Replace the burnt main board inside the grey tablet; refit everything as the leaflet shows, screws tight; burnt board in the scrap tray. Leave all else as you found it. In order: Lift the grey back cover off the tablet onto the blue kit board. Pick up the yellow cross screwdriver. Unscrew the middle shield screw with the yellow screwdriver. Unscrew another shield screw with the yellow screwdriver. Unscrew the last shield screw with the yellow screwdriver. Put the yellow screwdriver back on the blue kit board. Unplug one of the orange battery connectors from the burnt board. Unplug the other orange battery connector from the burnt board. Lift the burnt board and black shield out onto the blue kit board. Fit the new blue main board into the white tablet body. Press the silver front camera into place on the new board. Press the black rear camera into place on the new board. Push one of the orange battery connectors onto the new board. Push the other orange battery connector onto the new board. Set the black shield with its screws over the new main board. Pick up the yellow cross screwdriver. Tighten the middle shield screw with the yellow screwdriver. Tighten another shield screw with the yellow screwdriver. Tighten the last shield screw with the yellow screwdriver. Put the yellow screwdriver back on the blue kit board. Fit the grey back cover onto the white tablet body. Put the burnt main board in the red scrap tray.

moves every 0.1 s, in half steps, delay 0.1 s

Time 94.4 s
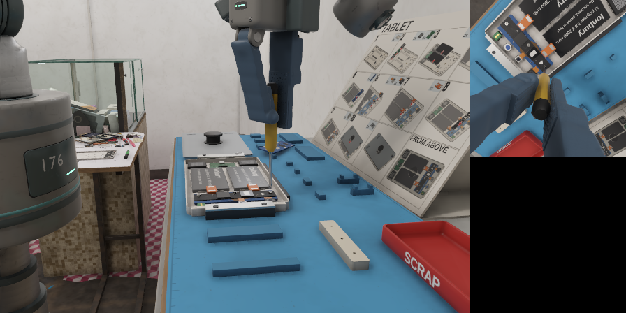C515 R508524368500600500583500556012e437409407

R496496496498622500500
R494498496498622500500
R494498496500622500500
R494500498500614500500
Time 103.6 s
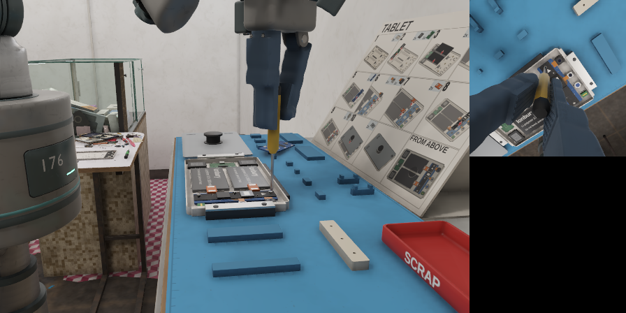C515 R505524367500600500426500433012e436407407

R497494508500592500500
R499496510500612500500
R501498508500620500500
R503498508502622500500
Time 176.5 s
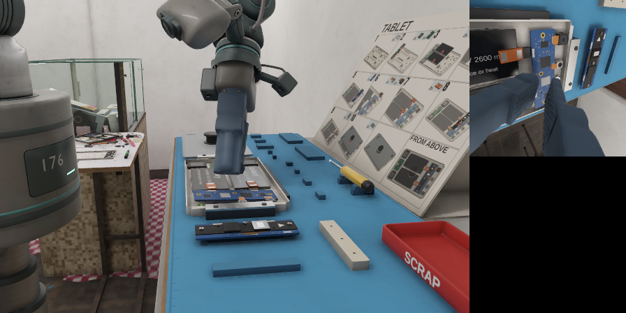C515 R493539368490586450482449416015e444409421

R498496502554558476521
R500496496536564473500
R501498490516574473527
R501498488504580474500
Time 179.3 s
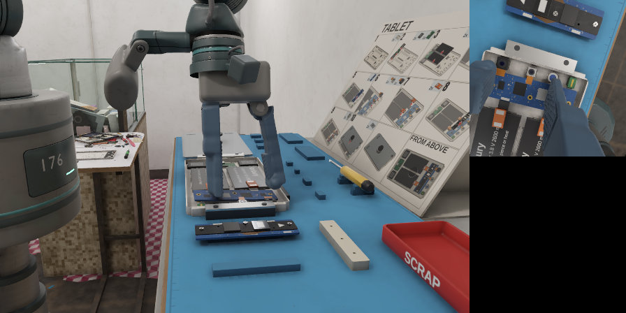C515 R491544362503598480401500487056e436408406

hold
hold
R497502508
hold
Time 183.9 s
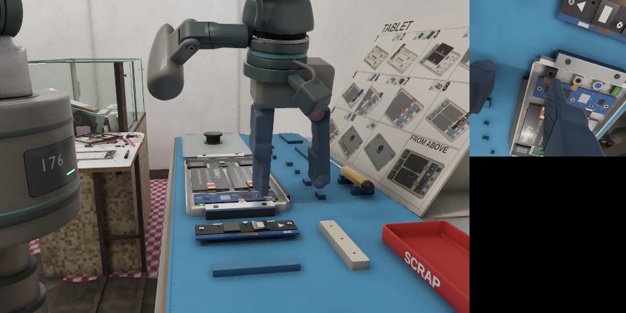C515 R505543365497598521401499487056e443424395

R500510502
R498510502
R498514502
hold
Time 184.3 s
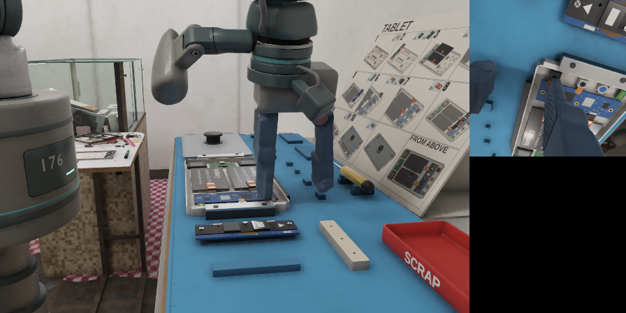C515 R506545365497598520401500487056e444425395

R498510502
R498498502
R498488502
R498486502
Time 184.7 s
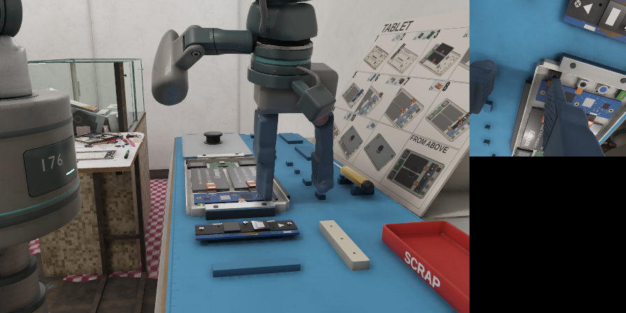C515 R506545365497598520401500487056e444425395

hold
hold
hold
R491494515494502498493
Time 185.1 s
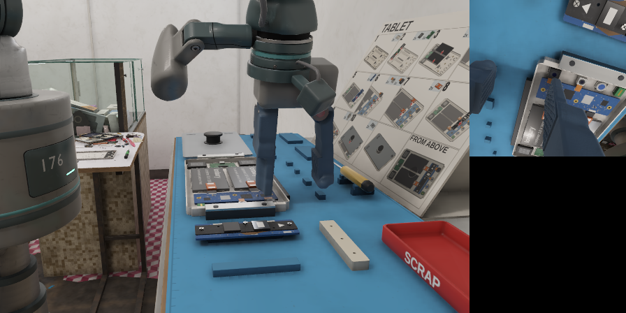C515 R506543365497598521401500487056e444424395

R480492530488504495484
R471492540480508496500
R467498541476508496500
R471500536478506496500
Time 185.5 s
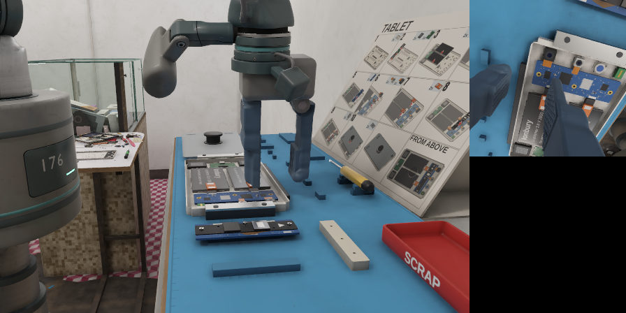C515 R502543371500599510400501491040e441417400

R476500528484506495500
R487498517
hold
R498498502
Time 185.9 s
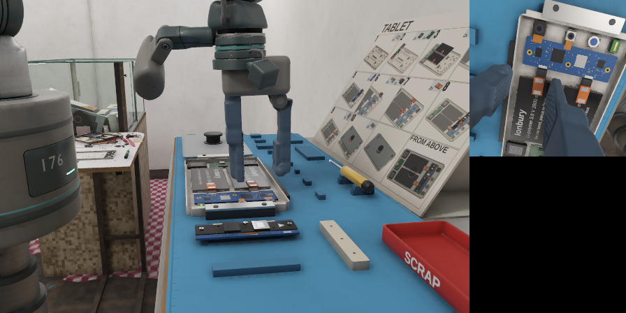C515 R498543375503600500400503494040e438410407

hold
hold
R498496502498500500500
R506500504496492502500
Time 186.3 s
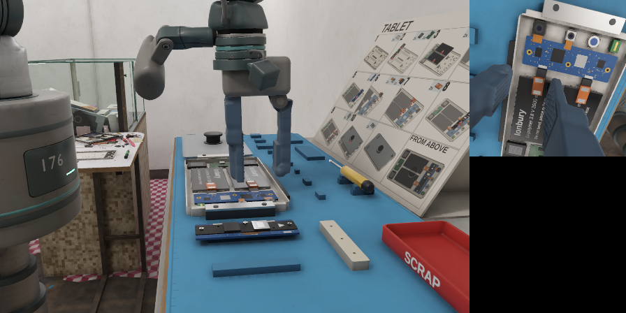C515 R498543375503600501400503494040e438410407

R519506509492480505500
R521510510490478505500
R511508507
R500504504
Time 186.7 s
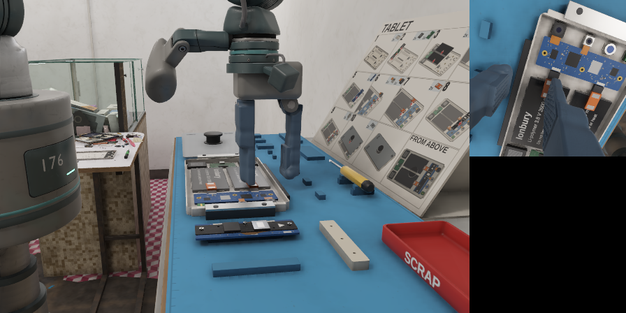C515 R502545377500600496402499482040e441412409

R498502500500500498500
hold
R498500496
R499500492
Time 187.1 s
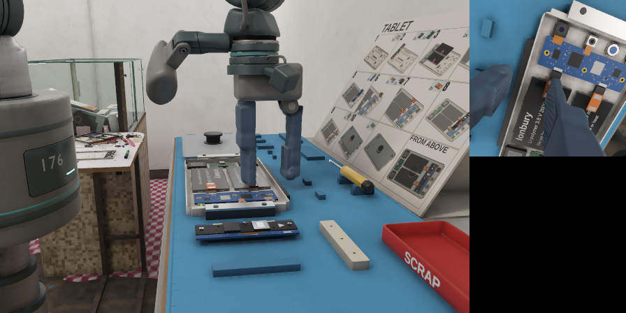C515 R502545377501600496402500482040e442412409

R499502490
R499502490
R499502490
R499500490
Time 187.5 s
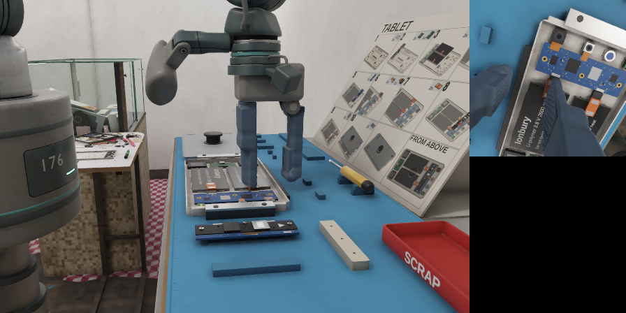C515 R502545375501600496402500482040e442413408

R499502490
R497502492
hold
R496504500502500500500
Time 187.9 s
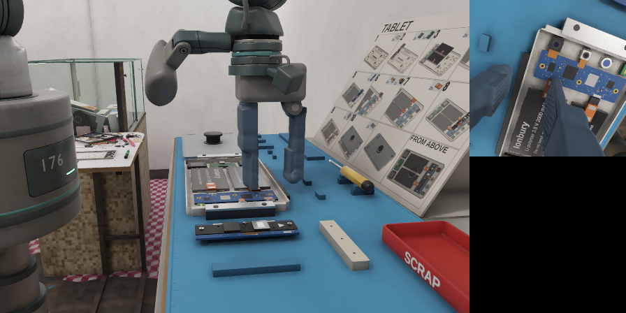C515 R502545373501600496402500482040e442413407

R498506500506500502500
R498508500506500502500
R498508500504500502500
R498504500
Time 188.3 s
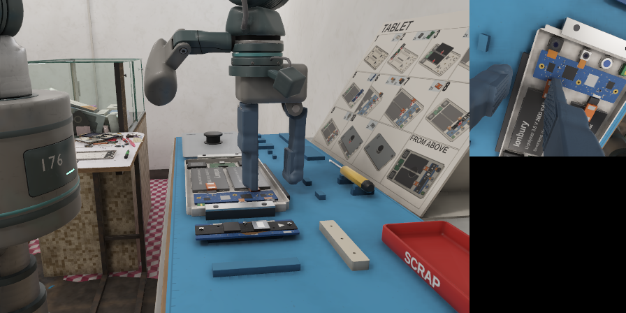C515 R502545373500600500402500482040e442414406

R498496500
R498492500
hold
hold
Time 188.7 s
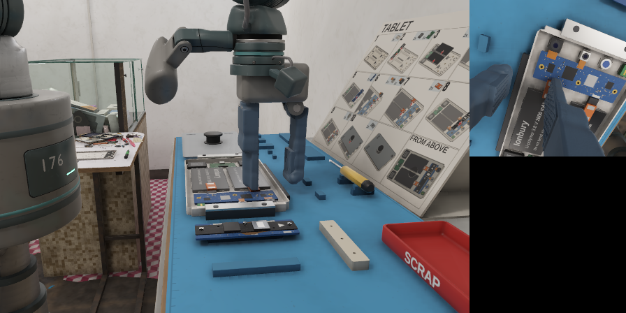C515 R502545373500600500402500482040e442414405

hold
R498496502
R492492503500502500500
R480488504500504498500
R464488503500506498500
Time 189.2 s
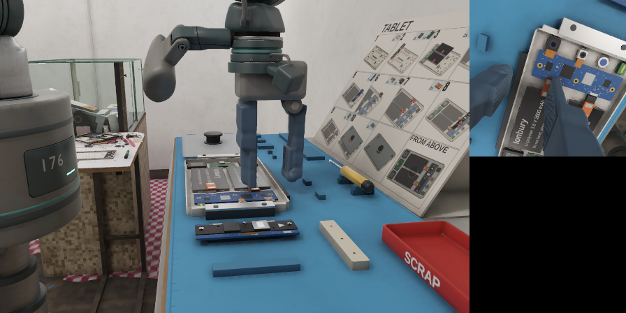C515 R501544373500600500401500483040e441413406

R452492504500508498500
R446496504500510498500
R446498504500510498500
R450498504500510498500
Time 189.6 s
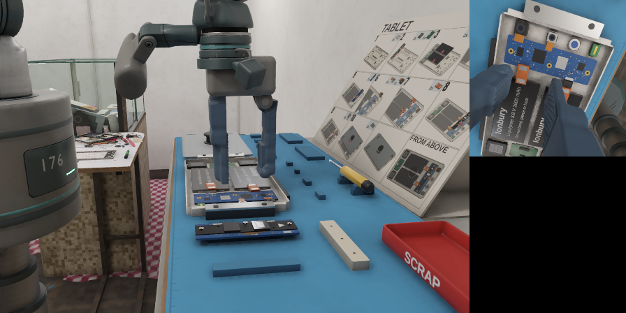C515 R491543373502600500401502489040e436408406

R460498503500508498500
R472498502
hold
hold
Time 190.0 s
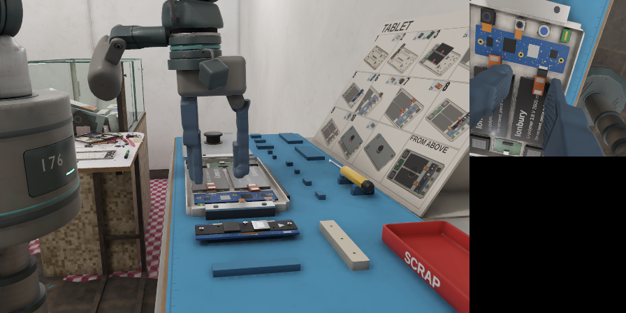C515 R484543373503600500400503494040e431405406

hold
hold
R513504507496490502500
R523508510490480505500
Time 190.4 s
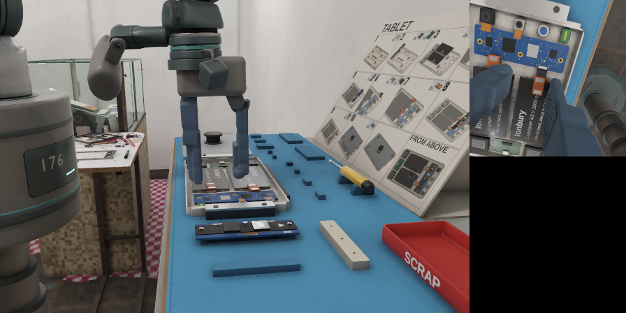C515 R485543373503600500400503493040e431405406

R519510509492484505500
R506506506
hold
R498502500
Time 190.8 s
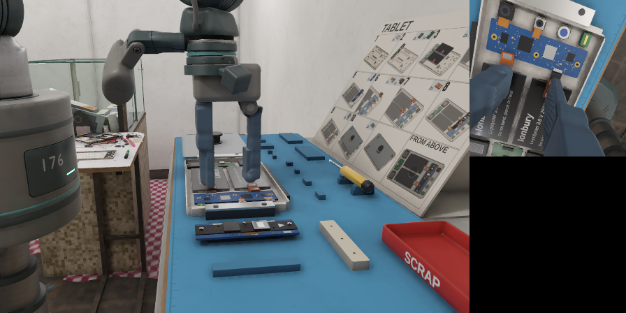C515 R488545375500600496401500484040e435407407

R498502496
R499502492
R499502488
R499500488
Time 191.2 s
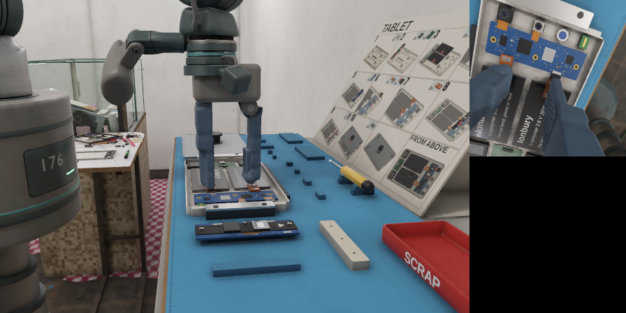C515 R488545374500600496401500484040e435407407

R499502488
R499502490
hold
hold
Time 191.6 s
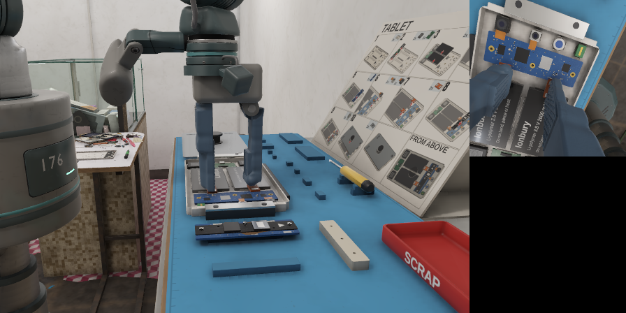C515 R488545371500600497401500484040e435408405

R498504498502500500500
R498508500506500502500
R498508500506500502500
R498506500
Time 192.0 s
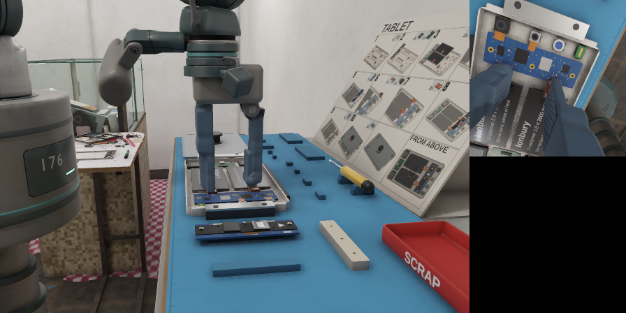C515 R488545371500600500401500484040e435408404

R498500500
R498492500
hold
hold
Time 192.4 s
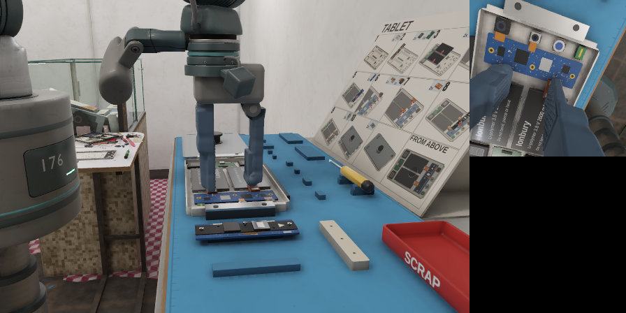C515 R489545371499600500401499484040e435409404

hold
R498496502
R500494498500500500518
R503484482500500502500
R507476461498502506540
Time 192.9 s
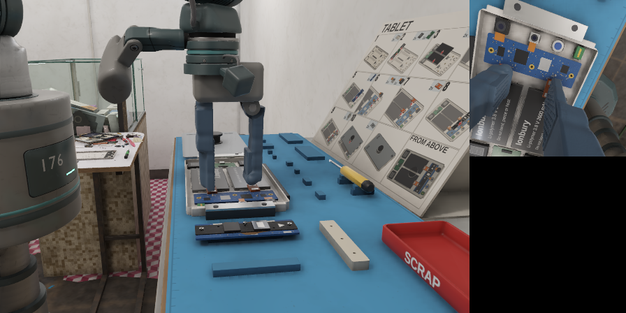C515 R488544371500600500401500484040e435408404

R513474433497504510500
R515478411497504514500
R510486399498504520500
R505496405496504524500
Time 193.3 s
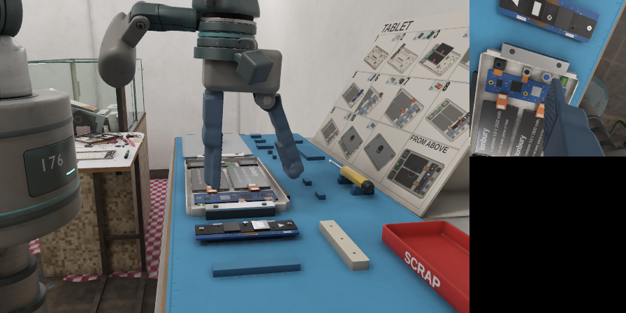C515 R491540358492600499401492486080e436413399

R500508430495502518500
R499516458495500510500
R497510482496500504500
hold
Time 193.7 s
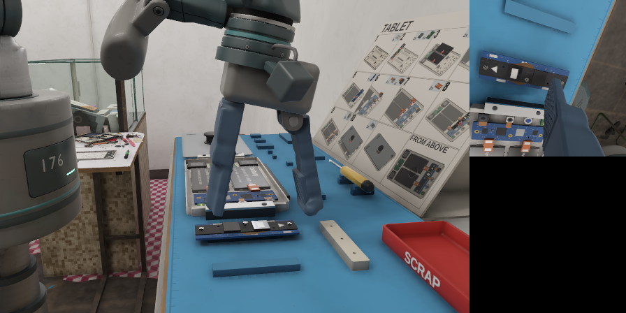C515 R492542342479598498403479488080e442425391

hold
hold
R500508504500500500497
R500518506500502500500
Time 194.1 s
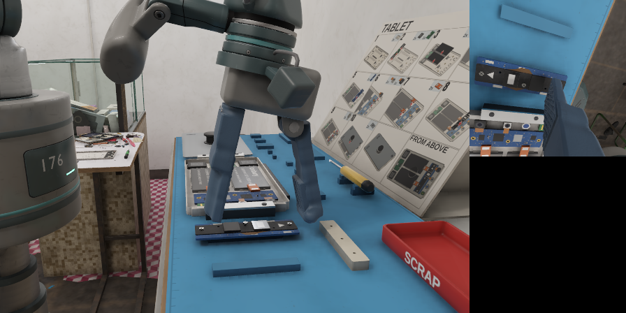C515 R491542341479598497403478488080e442425391

R500516506
R500506504
hold
R498498502
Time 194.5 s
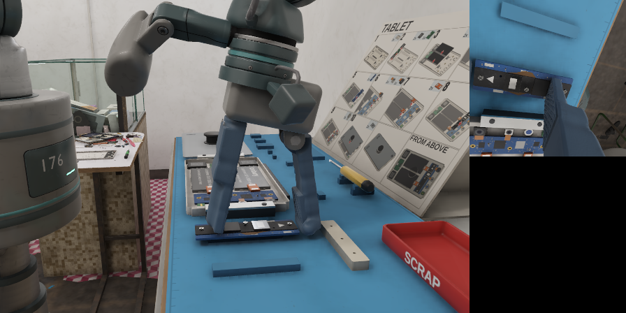C515 R492545342478598498403478489077e443427390

hold
R500498502500500500493
hold
hold
R498498502500500500494
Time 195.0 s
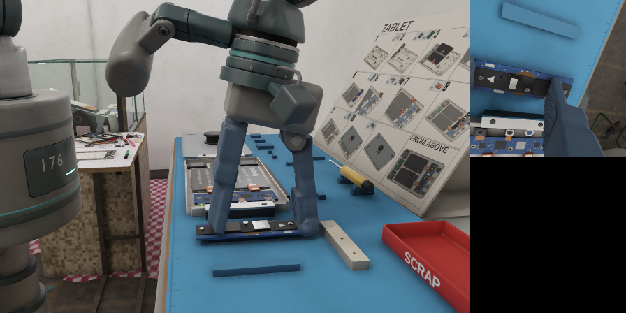C515 R492545341478598498403478489074e443428390

hold
hold
R498492502
R498486504
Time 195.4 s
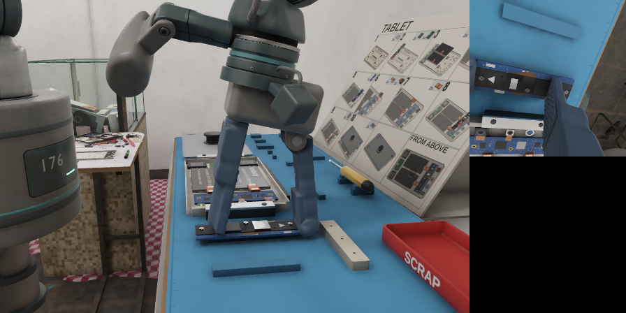C515 R492545341478598498403478489073e443428390

R498482506498498500500
R497484512
R496486520500498500500
R496490528
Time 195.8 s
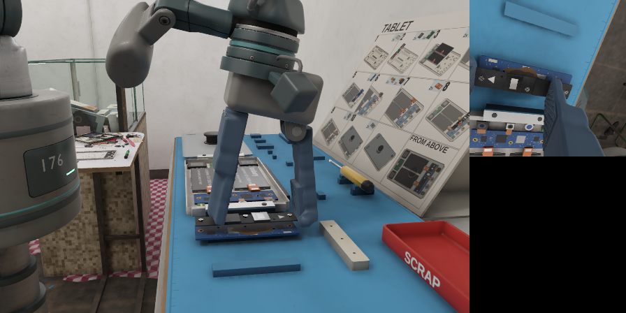C515 R492543342478598497403478488073e443426391

R497494532500498500500
R495496537
R495496537
R493496539
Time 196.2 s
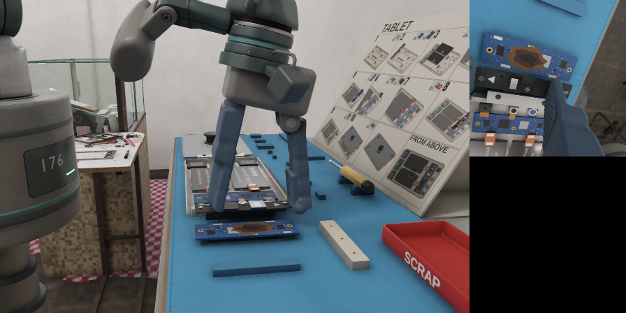C515 R492542348478598497403478487073e442422395

R493498539
R495498537
R495496537
R495498537
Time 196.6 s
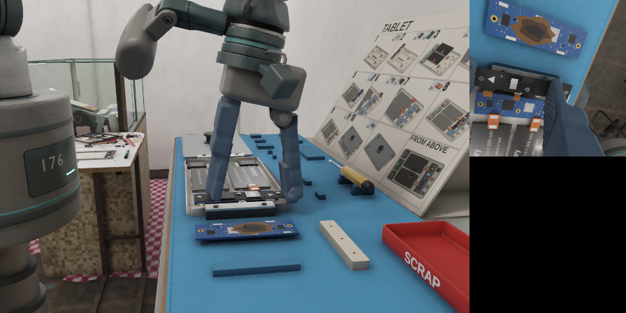C515 R491542356478598497403478487073e442419398

R495500535502500496500
R495500533501500492500
R494500527503500486500
R496502522503500484500
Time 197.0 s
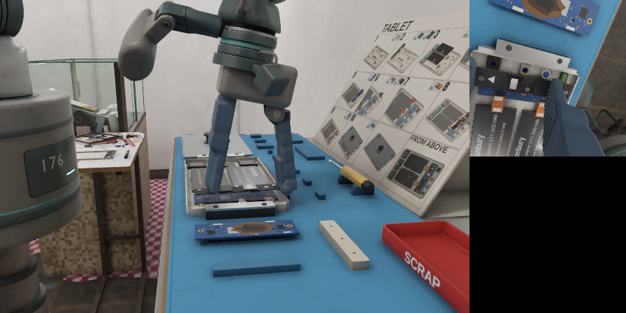C515 R490542362480598497403480487073e441415402

R497502512
R496500506502500496500
hold
hold
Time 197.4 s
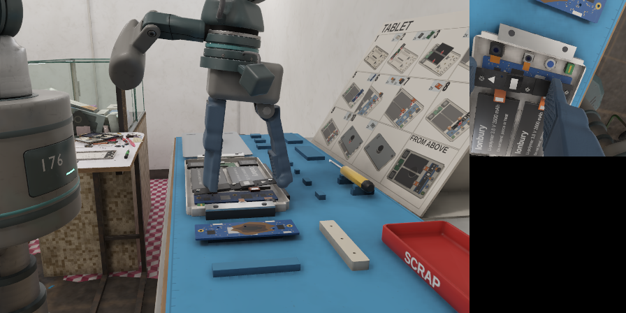C515 R489543365488599499402488487073e438413402

hold
R498500504498502500500
R498504504
R498504504500502502500
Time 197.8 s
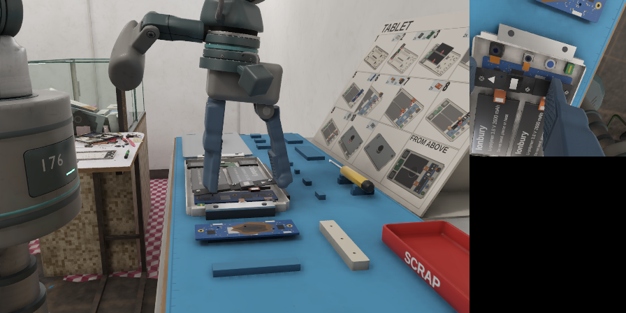C515 R489544366489599498401488487073e438412402

R498504502
hold
R498502502
R498500502
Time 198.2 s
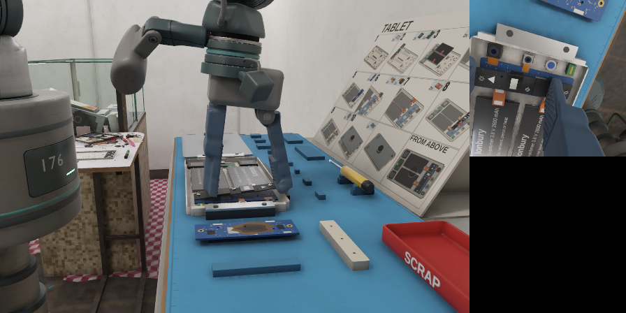C515 R489545366488599499401488488073e439414402

R498500502
hold
hold
hold
hold
hold
R500498504
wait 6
R498498502
hold
hold
hold
hold
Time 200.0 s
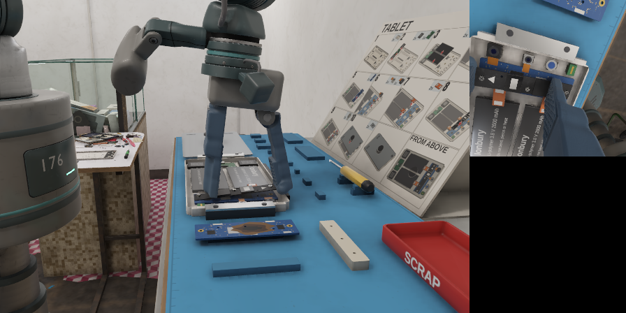C515 R489545366488599499402487488073e439414402

R498498502500500500510
R498498502500500500503
hold
R498498502
R498492504500500500493
